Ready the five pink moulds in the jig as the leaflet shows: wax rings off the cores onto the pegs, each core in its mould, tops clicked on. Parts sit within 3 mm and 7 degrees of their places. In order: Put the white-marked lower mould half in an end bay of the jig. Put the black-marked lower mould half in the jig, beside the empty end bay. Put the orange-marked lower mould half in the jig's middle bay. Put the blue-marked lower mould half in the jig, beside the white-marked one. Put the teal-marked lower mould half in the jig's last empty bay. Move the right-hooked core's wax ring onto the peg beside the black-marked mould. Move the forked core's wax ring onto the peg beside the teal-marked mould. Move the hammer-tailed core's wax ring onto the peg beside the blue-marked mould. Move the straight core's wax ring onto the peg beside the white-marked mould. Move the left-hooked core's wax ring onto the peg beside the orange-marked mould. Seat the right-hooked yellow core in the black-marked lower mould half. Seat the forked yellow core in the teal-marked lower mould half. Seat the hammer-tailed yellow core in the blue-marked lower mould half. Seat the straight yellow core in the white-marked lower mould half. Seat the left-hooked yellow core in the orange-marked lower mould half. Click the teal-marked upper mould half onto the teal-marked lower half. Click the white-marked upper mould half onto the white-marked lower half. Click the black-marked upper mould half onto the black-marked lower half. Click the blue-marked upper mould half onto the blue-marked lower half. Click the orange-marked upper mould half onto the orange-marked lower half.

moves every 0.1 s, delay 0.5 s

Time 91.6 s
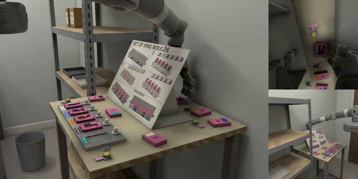C516 R542582513501600500596499527107t500434676i530565678m500564678r470564678e490483434

R500505501
R500502500
hold
hold
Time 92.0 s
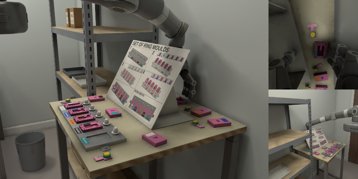C516 R543585513500600500596500527107t500434676i530565678m500564678r470564678e489485436

R500500500
Rt500507500i500496500m500495500r500496500
Rt500514500i500489500m500488500r500488500
Ri500489500m500488500
